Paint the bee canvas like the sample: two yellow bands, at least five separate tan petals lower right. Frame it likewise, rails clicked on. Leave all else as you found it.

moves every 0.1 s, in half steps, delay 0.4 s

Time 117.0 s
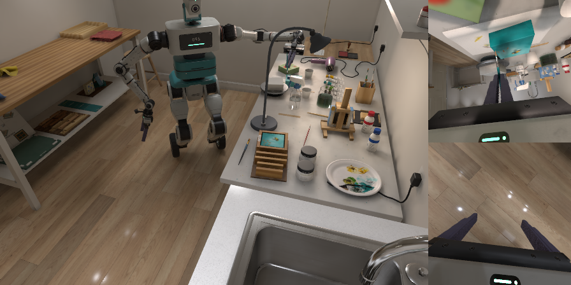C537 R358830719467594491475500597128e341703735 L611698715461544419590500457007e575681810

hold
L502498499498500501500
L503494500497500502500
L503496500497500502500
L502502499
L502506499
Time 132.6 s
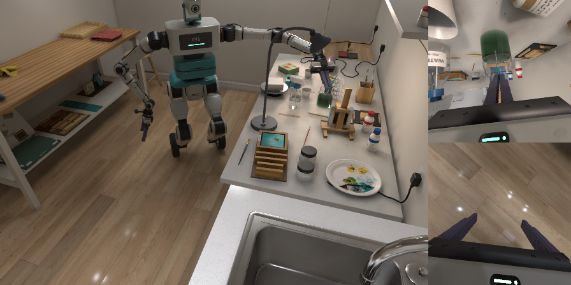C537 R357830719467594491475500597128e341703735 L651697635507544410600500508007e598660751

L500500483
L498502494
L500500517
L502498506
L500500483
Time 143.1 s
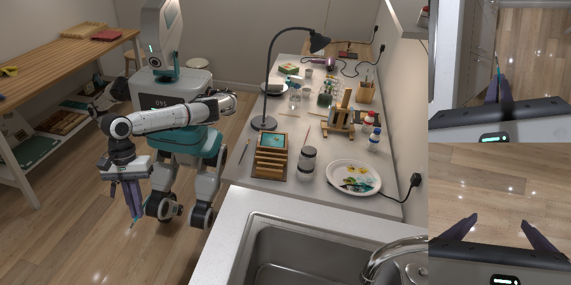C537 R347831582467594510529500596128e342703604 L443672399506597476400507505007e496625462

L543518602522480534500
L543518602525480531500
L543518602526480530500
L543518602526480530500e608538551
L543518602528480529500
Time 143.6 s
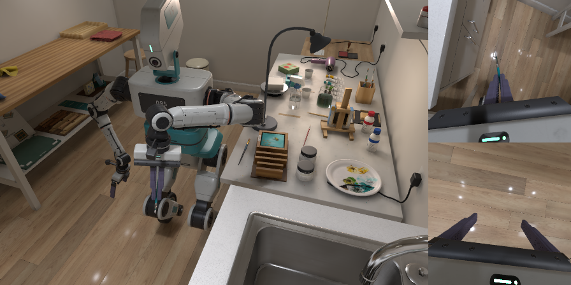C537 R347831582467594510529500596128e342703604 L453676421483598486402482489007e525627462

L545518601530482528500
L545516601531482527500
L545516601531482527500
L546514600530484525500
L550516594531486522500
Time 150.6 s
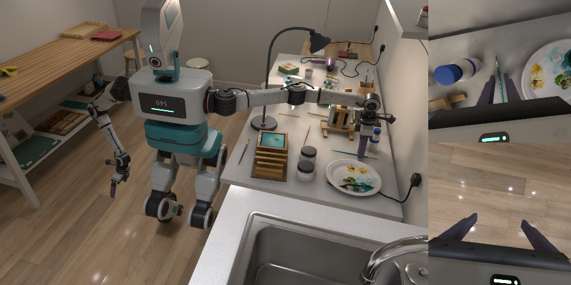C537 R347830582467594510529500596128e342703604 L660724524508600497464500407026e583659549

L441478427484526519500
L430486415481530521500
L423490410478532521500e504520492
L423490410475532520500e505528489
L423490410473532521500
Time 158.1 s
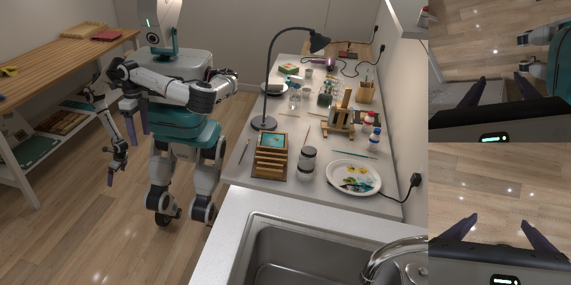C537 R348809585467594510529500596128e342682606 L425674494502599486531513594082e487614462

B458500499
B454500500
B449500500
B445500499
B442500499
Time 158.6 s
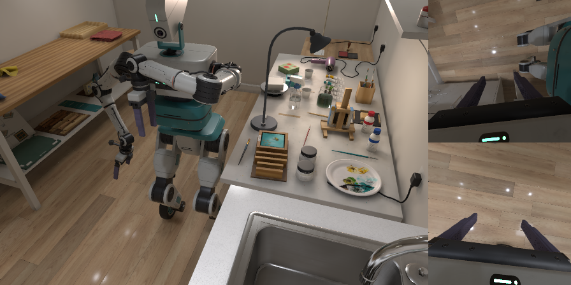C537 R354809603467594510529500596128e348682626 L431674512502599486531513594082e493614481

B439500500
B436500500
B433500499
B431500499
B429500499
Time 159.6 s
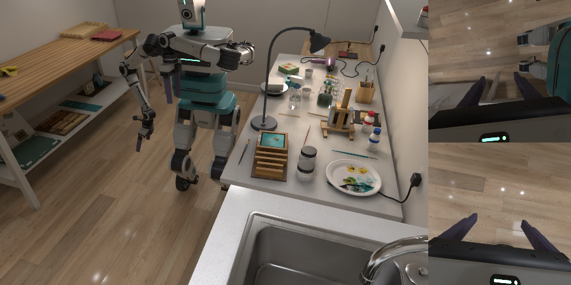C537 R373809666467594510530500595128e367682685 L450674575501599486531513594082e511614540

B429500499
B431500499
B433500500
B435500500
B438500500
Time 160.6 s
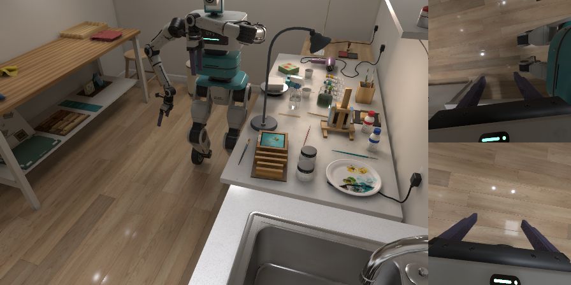C537 R398809742467594510530500595128e392682764 L474674650501599486532513594082e536614619

B463500500
B468500500
B474500500
B479500499
B484500499
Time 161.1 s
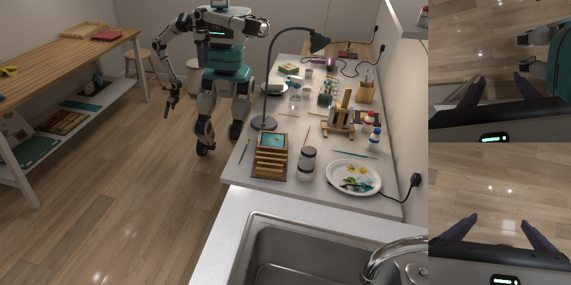C537 R405809766467594510530500595128e400682788 L482674674501599486532513594082e543614642

B490500500
hold
hold
hold
hold
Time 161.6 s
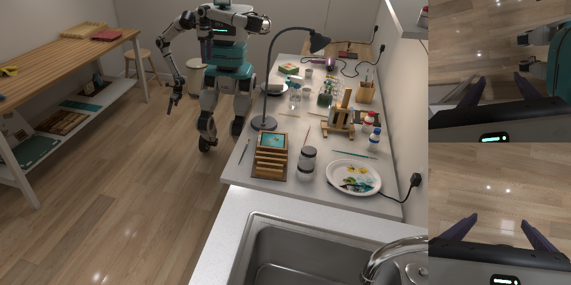C537 R409809776467594510530500595128e404682798 L485674684501599486532513594082e547614653

hold
L517504490500498500500
L537506479500496500500
L563510465500494500500
L584514452499494498500
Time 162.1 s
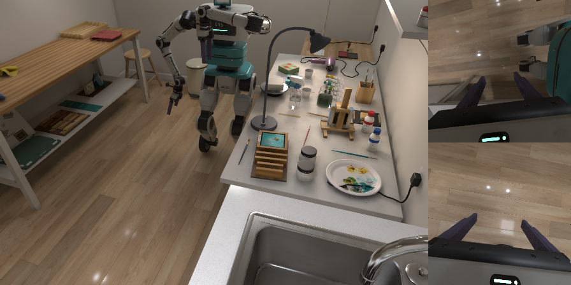C537 R409809776467594510530500595128e404682798 L485674684501599486532513594082e547614652

L594516445499492498500
L594516445499490498500
L594516445499490498500
L597518446499492498500
L597516446499492498500
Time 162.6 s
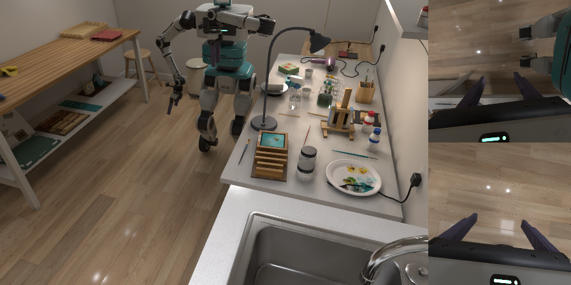C537 R409809776467594510530500595128e404682798 L500677675502599486528513595082e561617649

L597516446499490498500
L594516445499490498500
L594516445499490498500e599520552
L595516444499488498500e592514560
L595514444497482500500
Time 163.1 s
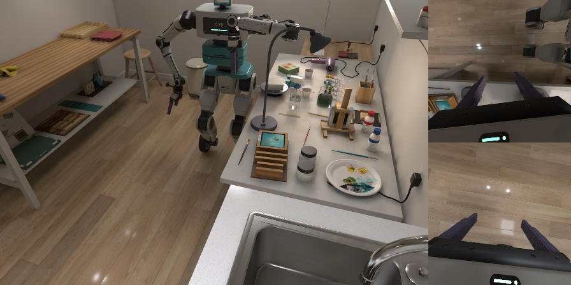C537 R409809776467594510530500595128e404682798 L529682659503599485518514597082e600626653

L594514443496464501500
L593514444495448503500
L593514444495438506500
L593514444493432507500
L593514444493428507500
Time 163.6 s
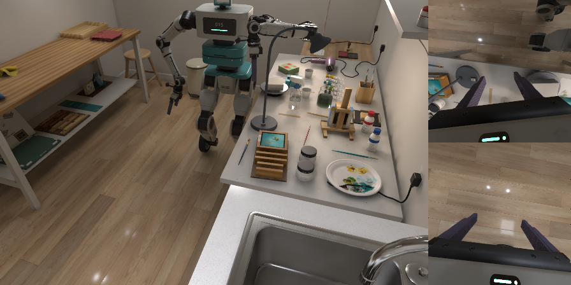C537 R409809776467594510530500595128e404682798 L553686645505599485505515599082e621630666

L593512444491428509500
L594512443491430509500
L595514444491430509500
L597514450491428504500
L600514458488426501500
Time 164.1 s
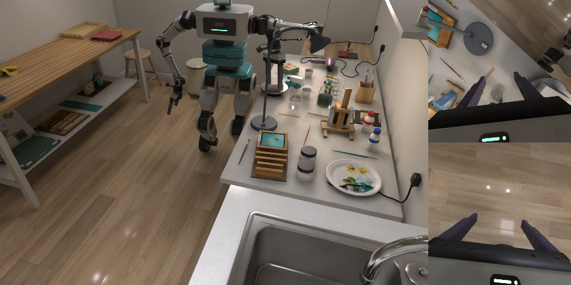C537 R409809776467594510530500595128e404682798 L578690629508598484445517582082e634634681

L605516465485424496500
L608516469484424494500
L609516474483428493500
L610516478481434491500
L612518484481444491500
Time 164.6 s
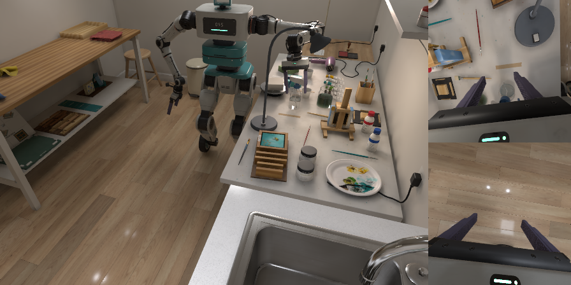C537 R409809776467594510530500595128e404682798 L606694616514597483405518525082e638636689

L611520487481452491500
L611520490481456491500
L610518488479458491500
L611518487477458492500
L611518490477458492500
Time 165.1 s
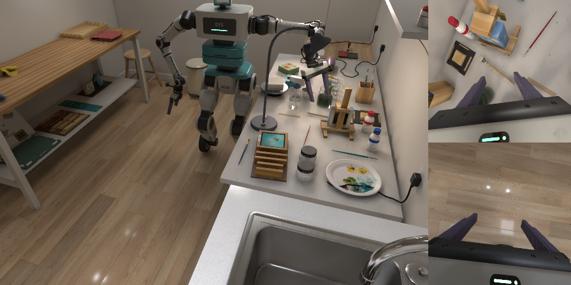C537 R409809776467594510530500595128e404682798 L637699610532593482410523462082e640636693

L610518488477458492500
L608516487474460491500
L607516488474462491500
L603516490474464491500
L579514490478472493500
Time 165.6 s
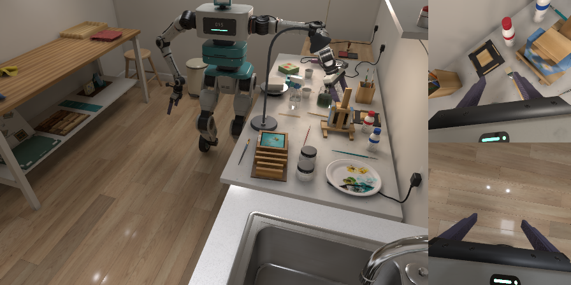C537 R409809776467594510530500595128e404682798 L667704607546586480436517425082e641637695

L551510493484482494500
L524506495
L506502498497498500500
hold
hold
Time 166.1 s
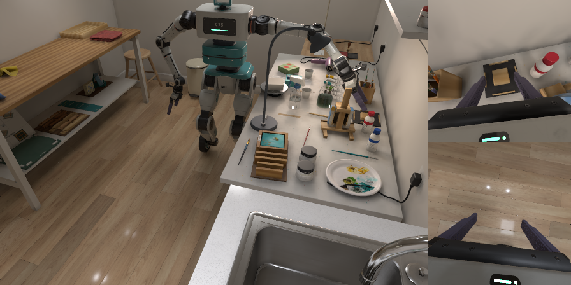C537 R409809776467594510530500595128e404682798 L695708604559578479466501406082e638639690

hold
hold
hold
L507508495
L514520492
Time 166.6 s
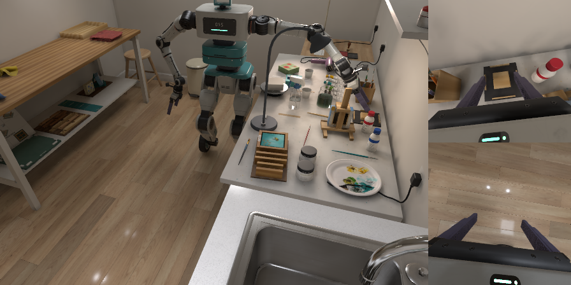C537 R409809776467594510530500595128e404682798 L695708604559578479467500406082e638639690

L520536490
L525546490500500500496
L517546493
L508542497
L502528499
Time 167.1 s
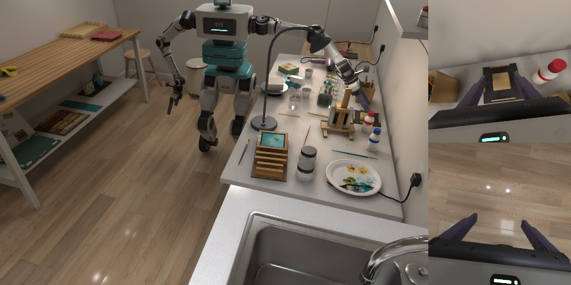C537 R409809776467594510530500595128e404682798 L698713603559578479467500406082e637641686

L500516500
hold
hold
L500500500500500500460
L500500500500500500460
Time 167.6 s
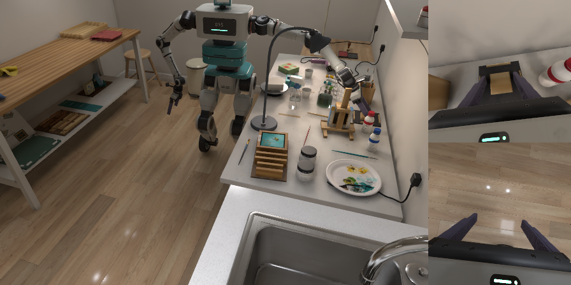C537 R409809776467594510530500595128e404682798 L701722602559578479467500406078e633645682

L500500500502500499460
L500500500502500499490
L500500500500500500490
L500500500500500500490
hold
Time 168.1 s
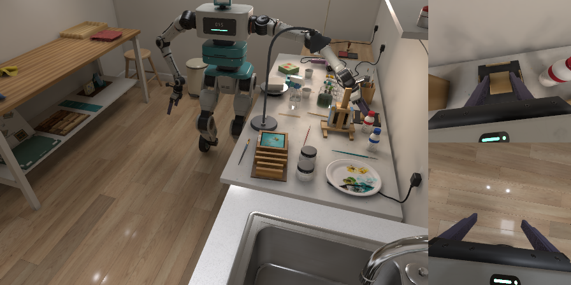C537 R409809776467594510530500595128e404682798 L701722602559578479467500406060e633645682

L500500500
hold
hold
hold
L500490500
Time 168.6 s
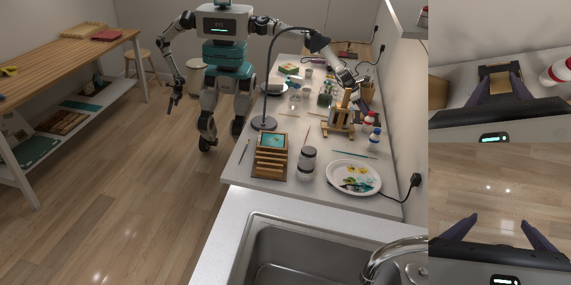C537 R409809776467594510530500595128e404682798 L701722602559578479467500406060e633646682

L498476501
L490454503
L477436506
L459424512
L443422513
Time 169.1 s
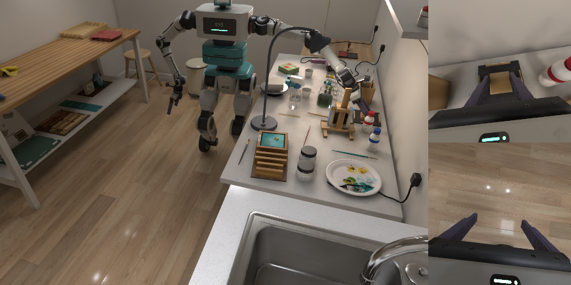C537 R409809776467594510530500595128e404682798 L701721602559578479467500406060e633645682

L434420515
L431420517501500502500
L428422517501502502500
L426426513
L418436509501502502500
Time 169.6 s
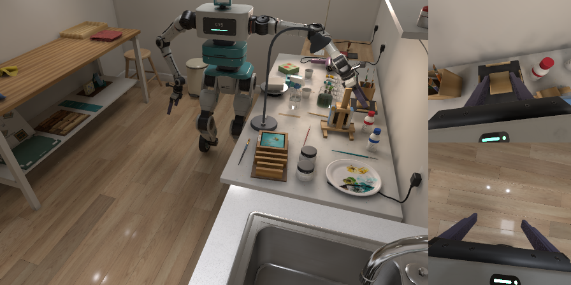C537 R409809776467594510530500595128e404682798 L688700605560578479466500406060e640637693

L409446503502504503500
L403454498504506502500
L399456496503506500500
L397458497501506502500
L397458497501506502500
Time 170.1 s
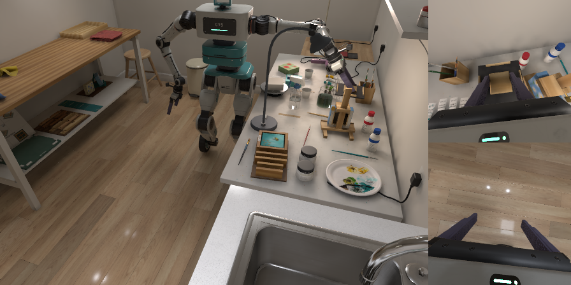C537 R409809776467594510530500595128e404682798 L667681608558578478464500407060e641635697

L397464497502506503500
L397472497504506502500e474496450
Re503498500 L404484500e472494454
Re500500503 L414496503503502500500e473492458
Re498504501 L415500502503502500500e472478461
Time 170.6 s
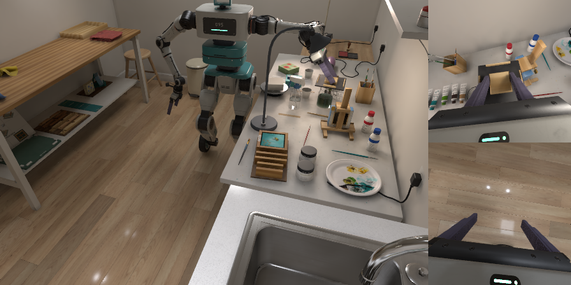C537 R409809776467594510530500595128e404682798 L642670608556579476459501409060e638636690

L406500503503502500500e467456460
L399500506504504499500e460446457
L396502506504504499500e453450455
L396504506504502499500e442458450
L394504507e435462450
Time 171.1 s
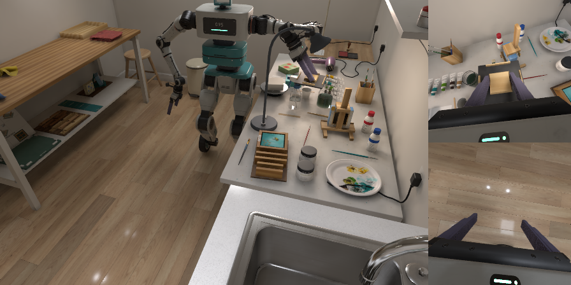C537 R409809776467594510530500595128e404682798 L617668608555580476457503410060e631633678

L403512508503502500500e439464460
L426532516e455468475
L450550523498500501500e471476486
L469566529497498502500e483488493
L480576534498496501500e486504490
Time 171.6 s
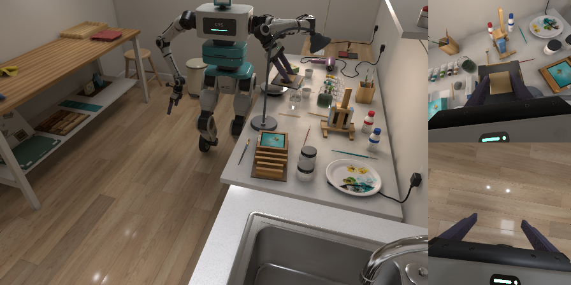C537 R409809776467594510530500595128e404682798 L588669610556580477455506411060e617620665

L483580534497496500500e488520487
L483580534496498501500e487526485
L483580534496498501500
L483578534496496501500
L483578534497496500500
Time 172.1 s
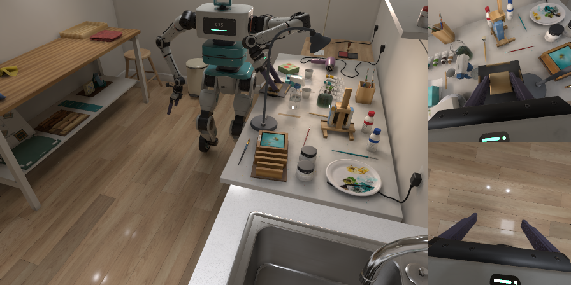C537 R409809776467594510530500595128e404682798 L577685617557579477456505410060e608616660

L483572532497496500500
L487554524
L493532515498500501500
L496514508
hold
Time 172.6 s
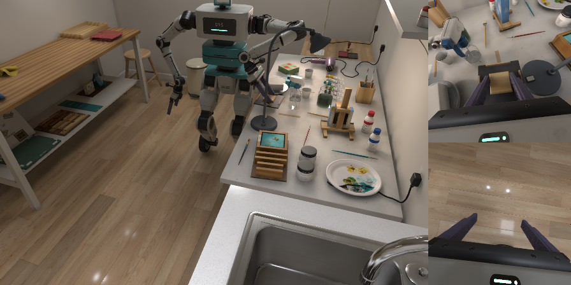C537 R409809776467594510530500595128e404682798 L573707626558578475459501409060e603624655

hold
hold
hold
hold
hold
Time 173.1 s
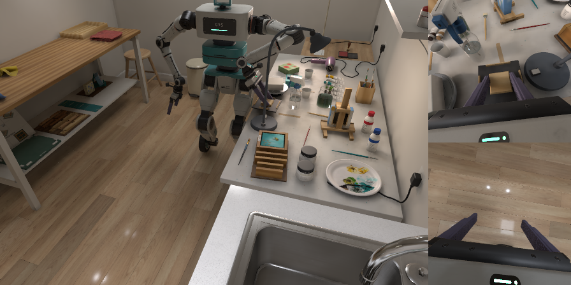C537 R409809776467594510530500595128e404682798 L571714629558578475459500409060e600629653

L500506500
L500516500
L500526500
L500532500
L500528500
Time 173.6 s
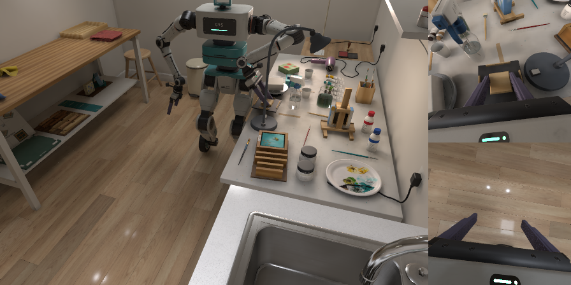C537 R409809776467594510530500595128e404682798 L571714629558578475459500409060e600629653

L500522500
L500514500
L500510500
hold
hold
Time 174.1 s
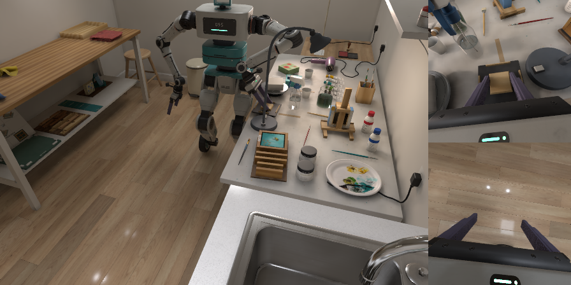C537 R409809776467594510530500595128e404682798 L571721629558578475459500409060e598632652

hold
L500502500500500500519
hold
hold
hold
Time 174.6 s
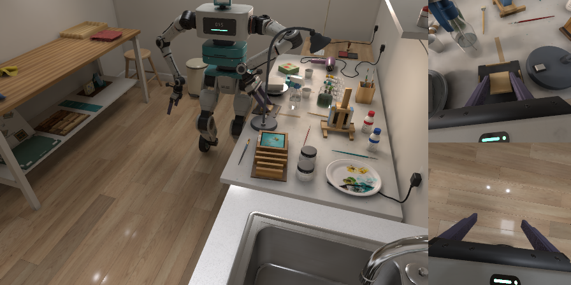C537 R409809776467594510530500595128e404682798 L571722629558578474460500409060e598633652

hold
hold
L498492501
L498480501501500502500
L490460503506502505504
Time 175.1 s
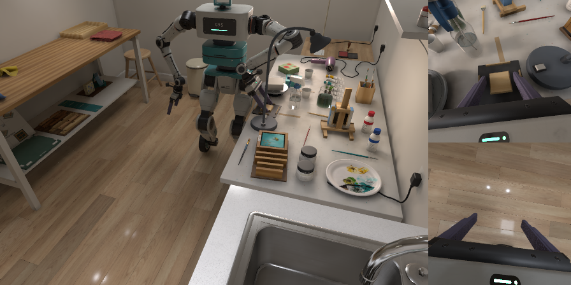C537 R409809776467594510530500595128e404682798 L571723629558578474460500409079e598634652

L475440506514506512500
L457428509521512519507
L442426512527516527500
L433428513530518532508
L432428514529520534500
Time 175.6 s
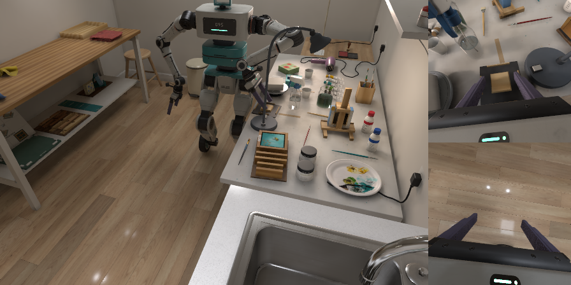C537 R409809776467594510530500595128e404682798 L570716630555580476458502409083e600631653

L440438513524518530503
L457454509518512522500
L476474505511508512500
L491490501503504505500
hold
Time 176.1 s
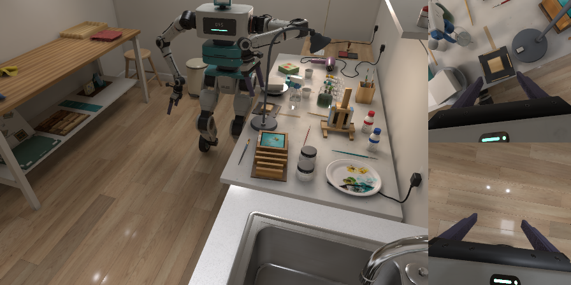C537 R409809776467594510530500595128e404682798 L552695633525597493441510420101e607622658

L500500500
hold
B497500500
B486500500
B471500500
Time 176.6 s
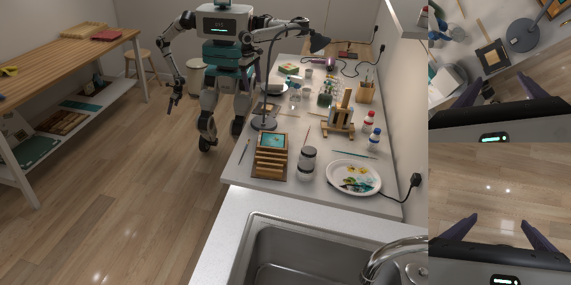C537 R409809776467594510530500595128e404682798 L548691634519598497437510423101e607621658

B457500500
B448500500
B443500500
B443500500
B447500500
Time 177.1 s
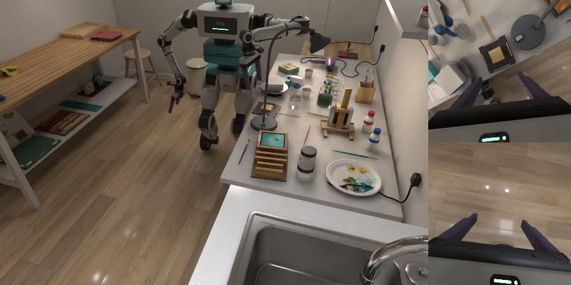C537 R411809784468594510530500595128e405682804 L551691642519598497437510423101e609621664

B456500500
B468500500
B483500500
hold
hold
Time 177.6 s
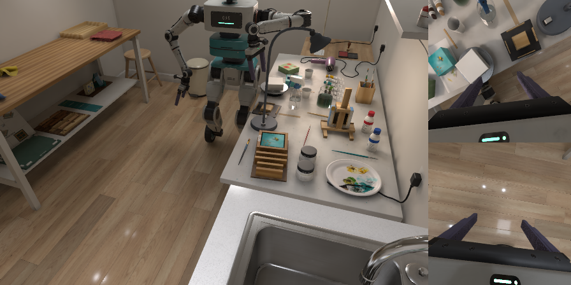C537 R421809813467594510530500595128e415682833 L560691671519598497437510423101e618621692

hold
hold
hold
hold
L513502508507514503503
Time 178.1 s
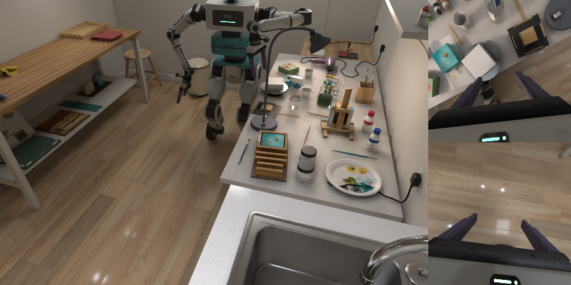C537 R423809818467594510530500595128e418682841 L562691676519598497437510423101e621621701

L530506518512530506508
L550510528520548510500
L565514540525564514505
L573516547526574519500
L574516545524576520506
